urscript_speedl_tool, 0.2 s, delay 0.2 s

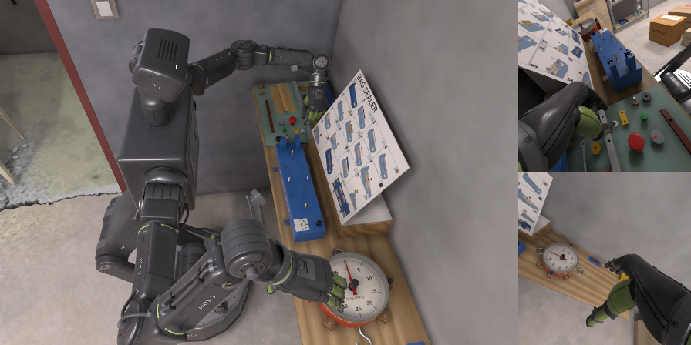R 98 668 257, 0 100 0, 100 0 5, 96, tips 15 -12 123, 21 106 124, 4 106 125, -13 107 122, -28 104 102. L 207 1020 1073, -25 97 -5, -18 0 98, 14, tips 15 -26 125, 15 -67 125, 6 -44 75, -10 -41 66, -21 -39 59. Base. Camera 1095, 2 79 62, 100 -3 0

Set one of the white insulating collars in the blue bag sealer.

speedl(in_tool([0.000, 0.000, 0.000, 0.00, 0.00, 0.00]), a=5) # right
rq_move(0) # right
set_thumb([0.000, 0.000, 0.000]) # right
set_index([0.000, 0.000, 0.000]) # right
set_middle([0.000, 0.000, 0.000]) # right
set_ring([0.000, 0.000, 0.000]) # right
set_little([0.000, 0.000, 0.000]) # right
speedl(in_tool([-0.009, -0.001, 0.042, -0.03, 0.00, 0.01]), a=5) # left
rq_move(218) # left
set_thumb([0.000, 0.000, 0.000]) # left
set_index([0.000, 0.000, 0.000]) # left
set_middle([0.000, 0.000, 0.000]) # left
set_ring([0.000, 0.000, 0.000]) # left
set_little([0.000, 0.000, 0.000]) # left
set_base([0.000, 0.000, 0.00])
